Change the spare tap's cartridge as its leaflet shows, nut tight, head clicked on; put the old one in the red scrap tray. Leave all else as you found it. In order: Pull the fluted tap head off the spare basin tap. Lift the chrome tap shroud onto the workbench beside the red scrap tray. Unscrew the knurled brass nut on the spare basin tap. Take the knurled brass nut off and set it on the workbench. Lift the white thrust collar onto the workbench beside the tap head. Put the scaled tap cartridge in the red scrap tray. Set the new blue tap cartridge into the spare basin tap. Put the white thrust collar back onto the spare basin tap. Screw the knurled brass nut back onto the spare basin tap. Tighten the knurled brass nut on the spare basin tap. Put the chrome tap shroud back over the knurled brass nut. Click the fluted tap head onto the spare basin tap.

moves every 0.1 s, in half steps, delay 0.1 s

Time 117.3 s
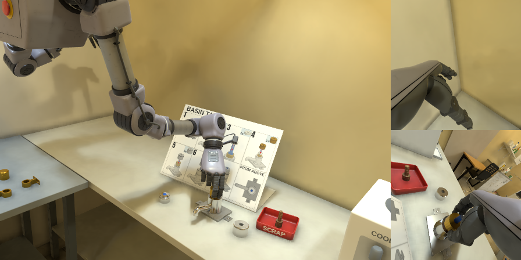C521 R528647498500600500506500400036t513521624i523573625m505571625r488543556l472540551e464580477 L403561658544587523529510405096t515512623i526395624m505394625r484394622l460398603e341568574

R502500501500490500500t501492500i501509500m500508500r500499505l500499504
R502500501500468500500t501495500i501507500m500508500r500499505l500499505
R498502499500442500500i500502500m500504500r500499506l500499505
R497502501500414500500i500498500r500499505l500499504
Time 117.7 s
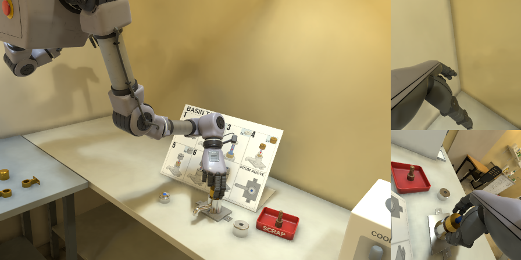C521 R529647498500600500516500401050t514514624i524581626m505579625r488541560l473539554e462580476 L403561658544587523529510405096t515512623i526395624m505394625r484394622l460398603e341568574

R498502499500396500500r500499504l500499504
R498500499500390500500m500499501
R499500497501388498500r500500501
R501500498501386498500m500499500r500500501
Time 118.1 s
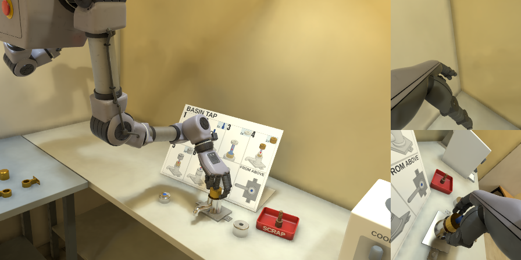C521 R529647499499600500581501442049t515514624i523579626m505579625r489540565l473538559e446584459 L403561658544587522529510405096t515512623i526395624m505394625r484394622l460398603e341568574

R501500498503390499500
R500498500503388499500
R500498500503388499500
R501498498503390499500
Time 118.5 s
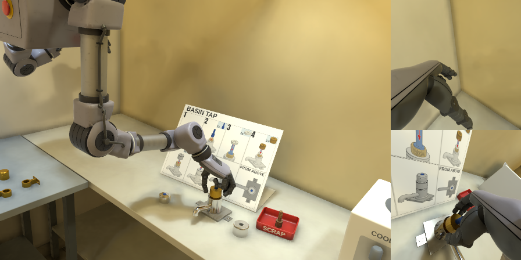C521 R529647498499600499600501508049t515514624i523579626m505578625r489540566l473538559e443584445 L403561658544587522529510405096t515512623i526395624m505394625r484394622l460398603e341568574

R501498498502388501500
R501498498502388501500
R502498501502386501500
R502498501504386502500
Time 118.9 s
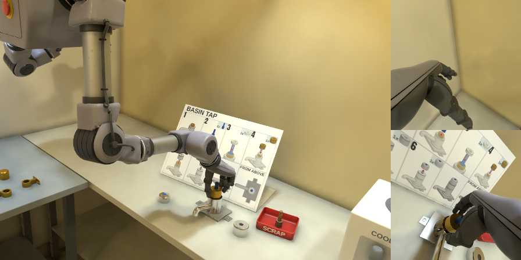C521 R529648498500600498565501576049t515514624i523579626m505578625r489540566l473538559e453581430 L403561658544587522529510405096t515512623i526395624m505394625r484394622l460398603e341568574

R501498503503390504500
R499498502503388504500
R501498503501388503500t500503501i500497500m500497500
R502496501501388503500t500505501i500495500m500495500
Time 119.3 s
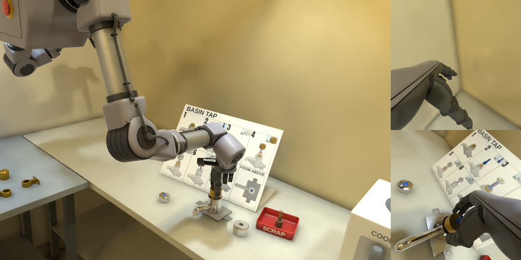C521 R529648498501600499489501599049t515514624i523579626m505578625r489540566l473538559e473576427 L403561658544587523529510405096t515512623i526395624m505394625r484394622l460398603e341568574

R500496500500388504500i500495500m500495500
R499498502498386504500t500505500i499495500m500495500
R499498502498396504500t500505500i499494500m500495500
R498498504498414504500t500505500i499494500m500495500
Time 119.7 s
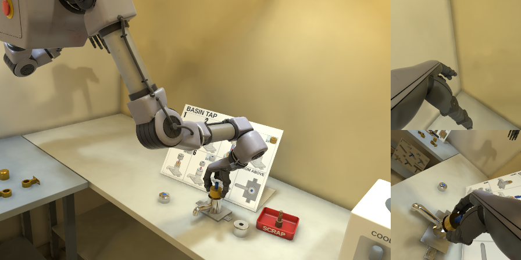C521 R529648498501600500421501562038t515519625i523574626m505573625r489540566l473538559e485575446 L403561658544587523529510405096t515512623i526395624m505394625r484394622l460398603e341568574

R500498500499440502500t500500499i500500499m500495500
R498498499497468501500t501506499i500496499m500499500
R499498497t502521495i499488497m500493497r500500498l500500498
Rt503531491i499483496m500489495r500500497
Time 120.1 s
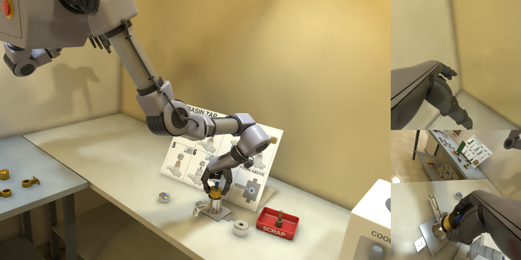C521 R529647499500600501402500520034t515521624i523572625m505568626r489540566l473538559e488573460 L403561658544587523529510405096t515512623i526395624m505394625r484394622l460398603e341568574

Rt503531490i499483496m500488495l500500497
R499500497500508500500t504535487i498480495m500485494r500500497
R499500497500532500500t505538485i498478494m500484493r500500497l500500498
R499500497500560500500i498478493l500500498
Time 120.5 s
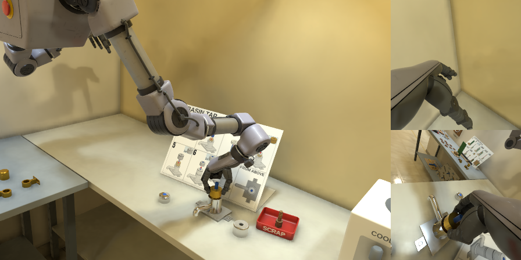C521 R529647499500600500402500522031t514524624i523571626m505568625r489540563l473538556e488573460 L403561658544587523529510405096t515512623i526395624m505394625r484394622l460398603e341568574

R499500497500588500500r500500497l500500498
R498500499500602500500t508538485l500500498
R498500499502612501500
R498500499502614501500t508538484r500501498l500501498
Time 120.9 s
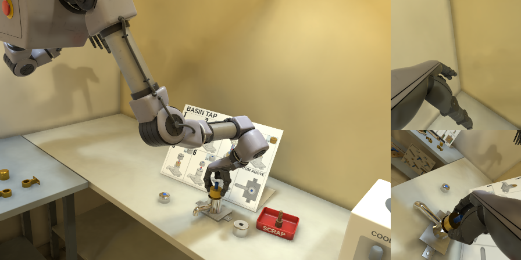C521 R529647498501600499428501570030t512524624i523570625m505568625r489540559l473538554e484575444 L403561658544587522529510405096t515512623i526395624m505394625r484394622l460398603e341568574

R496500500502612501500
R496500500503612499500
R495500502503612499500t508538484r500501499l500501499
R496500503501612498500
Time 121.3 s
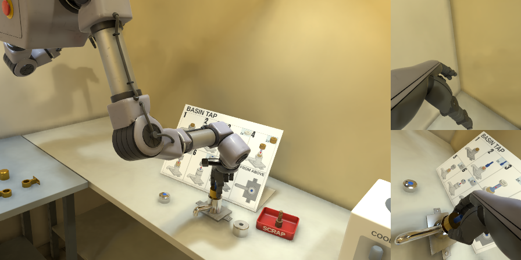C521 R529647498500600499501501600030t513524624i523570625m505568625r488541557l473539552e471576426 L403561658544587522529510405096t515512623i526395624m505394625r484394622l460398603e341568574

R496500505501612498500
R496500505501612498500
R495500506501612498500
R497500507501614498500
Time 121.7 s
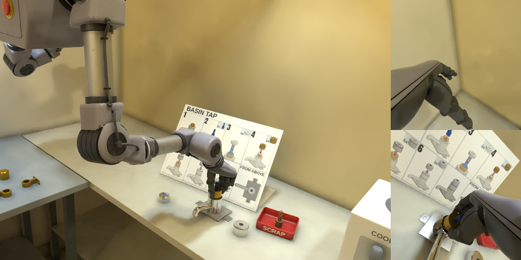C521 R529648497499600500572501569030t513524624i523570625m505568625r488542557l472540552e452581430 L403561658544587522529510405096t515512623i526395624m505394625r484394622l460398603e341568574

R498500508501614498500
R498500508500610500500
R500500509498612499500t509538484r500501499l500501499
R500500509498612499500
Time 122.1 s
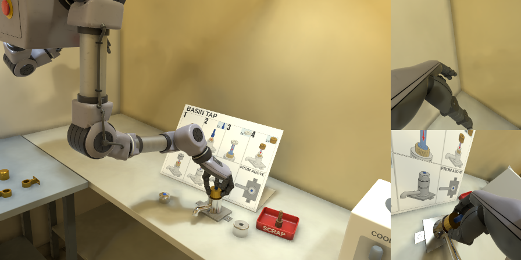C521 R529648497499600500600501496030t513524624i523570625m505568625r488542557l472540552e443584447 L403561658544587523529510405096t515512623i526395624m505394625r484394622l460398603e341568574

R500500509501612498500
R503500508501612498500
R505498509500612500500
R505498509499606502500t506524493i499487497m500490497
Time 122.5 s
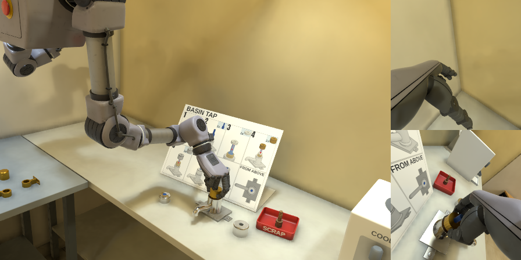C521 R528648497500600500567500426030t513524624i523570625m505568624r488543556l472541551e449584465 L403561658544587523529510405096t515512623i526395624m505394625r484394622l460398603e341568574

R506498507500584500500t501504500i500498500m500498500
R506498505500562500500t500499500i500501500m500501500
R505498504500532500500
Rt501500500
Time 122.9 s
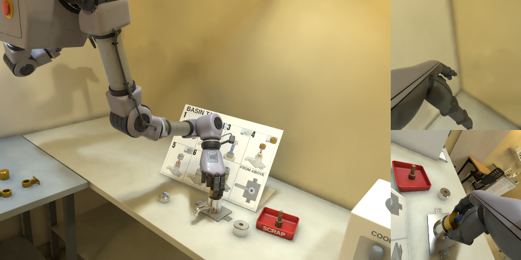C521 R528648498500600500511500401034t512522624i523572626m505570625r488543556l472541551e462580476 L403561658544587523529510405096t515512623i526395624m505394625r484394622l460398603e341568574

Rt501499500i500500499m500499500
R504500502t501496500i500503500m500502500
R504500502500498500500t501492500i501507500m500507500r500498504l500498503
R502500501500478500500t501493500i501508500m500510499r500499505l501497505
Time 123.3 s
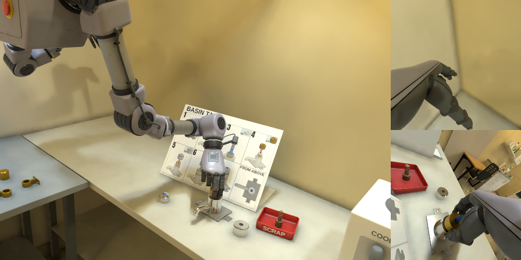C521 R529648498500600500506500400037t513520624i523574625m505572626r488543556l472541551e464580477 L403561658544587523529510405096t515512623i526395624m505394625r484394622l460398603e341568574

R500500500500452500500t501496500i500504500m500508499r500499505l501498506
R496502498500424500500t501500500i500501500m500502500r500499506l500499505
R497502501500402500500i500498500m500498500l500500504
R498502499500392500500r500499504
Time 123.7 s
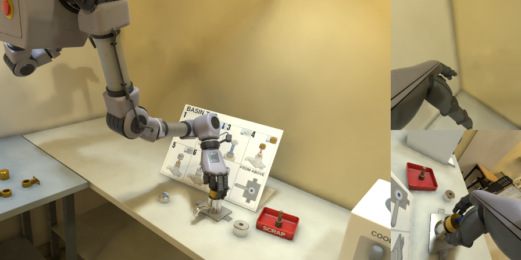C521 R529648499500600500545500411051t515514624i524580625m505581625r489541563l473538558e453583469 L403561658544587522529510405096t515512623i526395624m505394625r484394622l460398603e341568574

R499500497501390498500
R499500497501388498500
R501500498501388498500
R500500500502386501500
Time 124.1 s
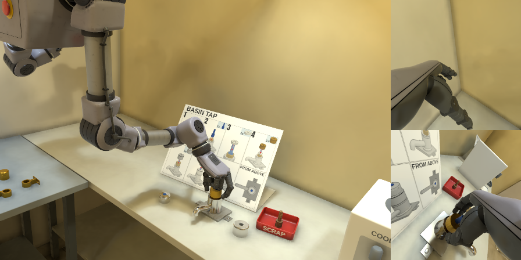C521 R529648498499600499592500460049t515515624i523579625m505579625r489540566l473538559e445584457 L403561658544587522529510405096t515512623i526395624m505394625r484394622l460398603e341568574

R501498498503388499500
R501498498503388499500
R501498498502388501500
R502498501504388502500
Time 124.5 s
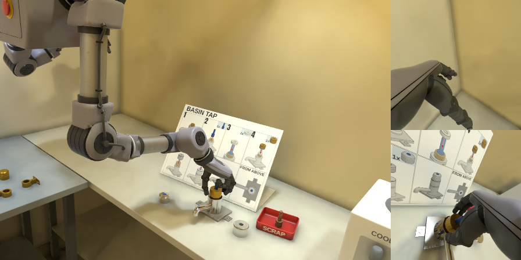C521 R529648498500600499592501539049t515515624i523579625m505579625r489540566l473538559e445583438 L403561658544587522529510405096t515512623i526395624m505394625r484394622l460398603e341568574

R502498501504388502500
R500498500504388502500
R499498502501388503500
R502498501501388503500
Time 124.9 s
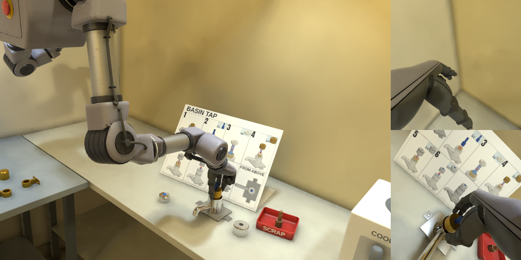C521 R529648498501600499537501593049t515515624i523579625m505579625r489540566l473538559e461578426 L403561658544587522529510405096t515512623i526395624m505394625r484394622l460398603e341568574

R502496501503388504500t500501500i500499500
R502496501503388504500t500505500i500495500m500496500
R499498502501388503500
R498498504498386504500t500504500i500495500m500496500
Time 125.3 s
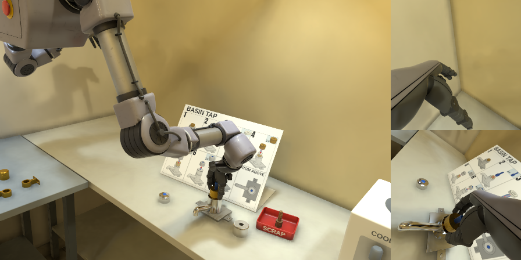C521 R529648498502600500459501591046t515516624i523577625m505578625r489540566l473538559e479575433 L403561658544587523529510405096t515512623i526395624m505394625r484394622l460398603e341568574

R499498502498390504500t500504500i500495500m500496500
R499496502498408504500t500504500i500495500m500496500
R497498501498428504500t500504500i500499500m500496501
R498498499497458501500t500499500m500496501
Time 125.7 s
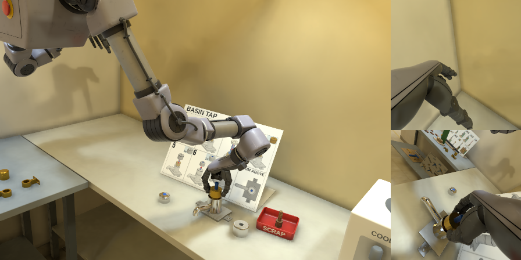C521 R529648498501600501407500538036t515521624i523573626m505572625r489540566l473538559e487574455 L403561658544587523529510405096t515512623i526395624m505394625r484394622l460398603e341568574

R500498500497482501500m500495500
Rt500501500i500499500m500499500
Rt501515497i499492498m500494497r500500499l500500499
R500500500500502500500t502525494i499488497m500489496r500500497l500500497
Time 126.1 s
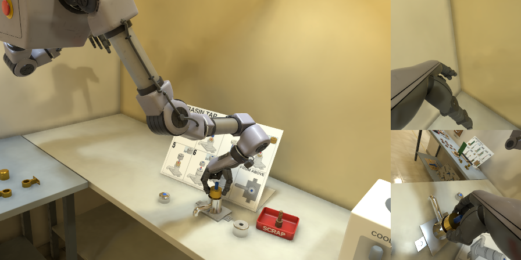C521 R529648498500600500402500520036t515520625i523573626m505569626r489540566l473538559e488573461 L403561658544587523529510405096t515512623i526395624m505394625r484394622l460398603e341568574

R500500500500522500500t502526492i499486496m500487495
R500500500500548500500t503527492i499486497m500487495r500500497
R501500498500578500500r500500497l500500498
R500500500500600500500t504530490i499484496m500486494l500500498
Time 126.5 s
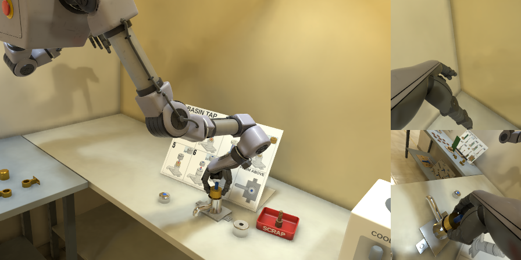C521 R529648498500600500406500535031t514523624i523571625m505568625r489540563l473538556e487574456 L403561658544587522529510405096t515512623i526395624m505394625r484394622l460398603e341568574

R498500499502610501500t505534488i499482495m500484494r500500497l500500498
R498500499502612501500t506537485i498480494m500483493l500501498
R498500499503614499500r500501497l500501498
R497500501503614499500l500501498
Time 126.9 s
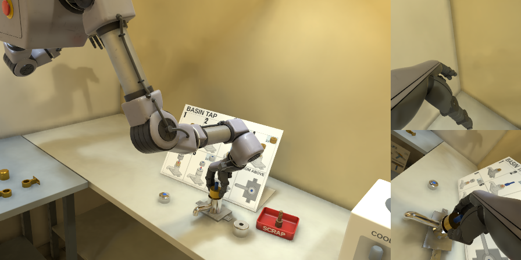C521 R529648498500600499456501590031t513523624i523570625m505568625r489540559l473538554e480575435 L403561658544587522529510405096t515512623i526395624m505394625r484394622l460398603e341568574

R495500502503614499500t506537485r500501498l500501498
R496500503501612498500
R496500505501614498500
R496500505501616498500t507537485r500501499l500501499
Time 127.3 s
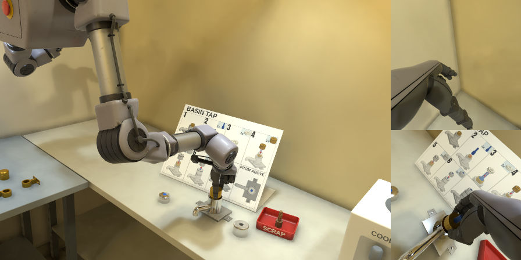C521 R529648498499600499534501594030t513524624i523570625m505568625r488541557l472539551e463578426 L403561658544587522529510405096t515512623i526395624m505394625r484394622l460398603e341568574

R497500505501616498500
R497500505499610497500
R498500508499596497500
R499500506499572497500
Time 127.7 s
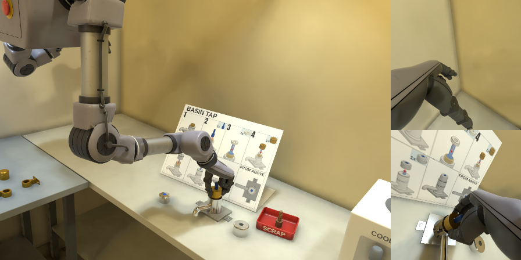C521 R529648498499600500595501532030t512524624i523570625m505568625r488542556l472540551e444583440 L403561658544587523529510405096t515512623i526395624m505394625r484394622l460398603e341568574

R499498506501546498500t510537485r500501500
hold
Rt513537485m500481492
hold
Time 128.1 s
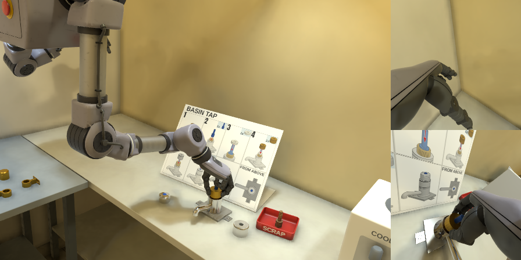C521 R529648498500600501600500506030t510524624i523570625m505569625r488543556l472540551e442584445 L403561658544587522529510405096t515512623i526395624m505394625r484394622l460398603e341568574

R502500505500504500500
R501500507500518500500
R501498507500536500500
R501500507500548500500
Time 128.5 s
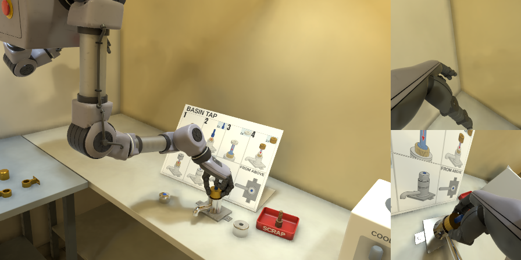C521 R529648498500600500600500502030t511524624i523570625m505568625r488543556l472540551e442584446 L403561658544587522529510405096t515512623i526395624m505394625r484394622l460398603e341568574

R501500507500548500500t513538484m500482492
R501498507500534500500
hold
hold
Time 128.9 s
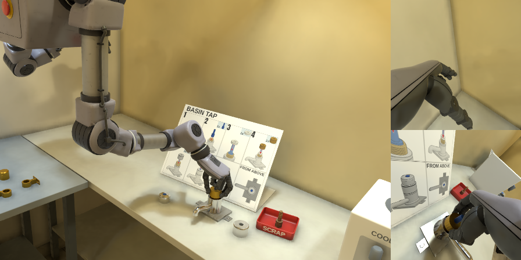C521 R529648498500600500596500473030t510524624i523570625m505569625r488543556l472540551e443584453 L403561658544587523529510405096t515512623i526395624m505394625r484394622l460398603e341568574

R502498505500496500500t513531490i498484496m500485495
R502498505500490500500t505512498i499494499m500494499
R502498505500492500500t499500500i500501500m500501500
Rt499500500
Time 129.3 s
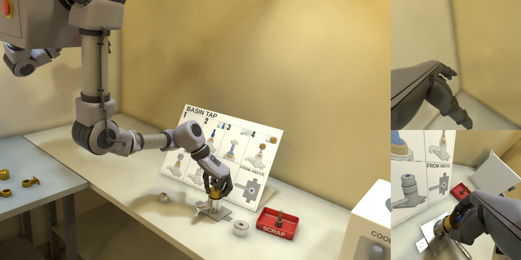C521 R529648498500600500597500477031t511523624i523570625m505569625r488543556l472540551e443584452 L403561658544587522529510405096t515512623i526395624m505394625r484394622l460398603e341568574

Rt500500499i500501500
R500500504t501500500i500501500m500500499
Rt502498500i500503500m500502500
R501500503500496500500t503494500i501506500m500506500r500499502l500499502
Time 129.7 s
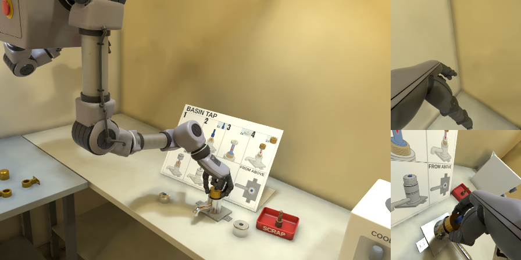C521 R529648498500600500597500478035t509521624i523572625m505571625r488543556l472540551e443584452 L403561658544587522529510405096t515512623i526395624m505394625r484394622l460398603e341568574

R500500500500478500500t505491500i501509500m500510500r500499505l500499504
R501500498500454500500t504491500i501510500m500512500r500499505l500499504
R499502497500428500500i501508500m500508500r500499505l500499505
R500500500500410500500i500503500m500502500r500499505l500499504
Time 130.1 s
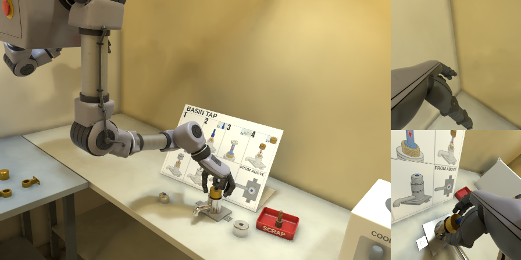C521 R529648499500600500600500493053t514513624i524581625m505581625r488542560l472539554e443584448 L403561658544587523529510405096t515512623i526395624m505394625r484394622l460398603e341568574

R500498500500402500500r500499504l500499504
R501498498502404501500i500498500m500499500r500499503
R501498498502418501500
R500498500502436501500i500499500
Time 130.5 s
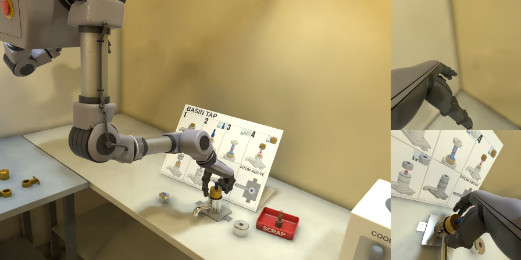C521 R529648498500600499583500556059t515510624i524584625m505583625r489541565l473538559e448582435 L403561658544587522529510405096t515512623i526395624m505394625r484394622l460398603e341568574

R499498502502464501500
hold
hold
hold
